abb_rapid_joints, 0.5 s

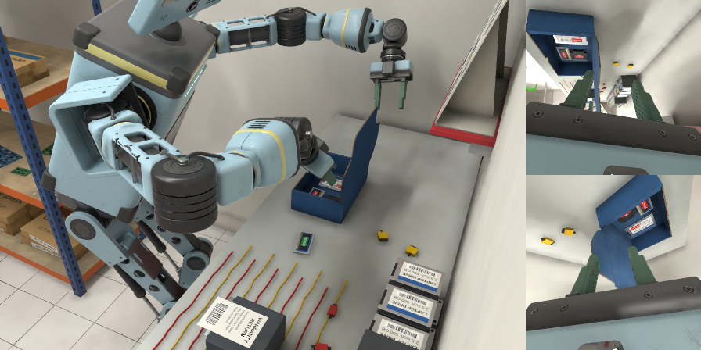R joints 127 52 -105 123 81 -45 29, 492 -119 182, 35 50 -79, -74 67 9, 44. L joints 121 29 -96 45 135 -81 -101, 666 196 222, -2 -64 -77, 91 -32 25, 56. Torso joints 418. Base. Camera 477 -1034 806, -11 82 -57, 99 14 -1
T_ROB_R: MoveAbsJ [127.3,52.4,-104.7,122.9,80.6,-45.3,29.2], vmax, fine, tool0;
T_ROB_R: g_MoveTo 44.2;
T_ROB_L: MoveAbsJ [120.7,28.5,-96.1,44.7,134.7,-81.4,-101.0], vmax, fine, tool0;
T_ROB_L: g_MoveTo 56.2;
Set_torso [417.5];
Set_base [0.0,0.0,0.0];

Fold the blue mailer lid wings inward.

T_ROB_R: MoveAbsJ [122.9,50.4,-99.9,109.1,103.5,-41.4,-14.3], vmax, fine, tool0;
T_ROB_L: MoveAbsJ [120.6,28.5,-96.1,44.5,134.7,-81.4,-101.1], vmax, fine, tool0;
